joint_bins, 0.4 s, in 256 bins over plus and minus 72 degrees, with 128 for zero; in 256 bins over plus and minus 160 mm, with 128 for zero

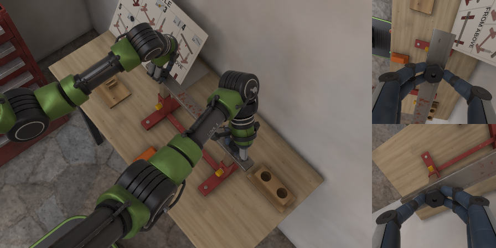R joints -11 46 43 -34 -110 -61, 684 -159 279, 0 0 -100, 39 92 0, 24, tips 0 -21 144, 12 20 146, -12 20 146. L joints -8 26 79 -12 -66 -162, 685 162 280, -1 1 -100, 99 16 0, 24, tips 0 22 144, 12 -20 146, -12 -19 146. Torso joints 837. Base. Camera 299 -333 1270, 30 29 -91, 76 -65 4

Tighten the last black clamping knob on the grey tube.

127 124 134 126 131 120 19 128 128 128 128 128 128 128 128 128 127 129 127 122 126 137 19 128 128 128 128 128 128 128 128 128 128 128 128 128
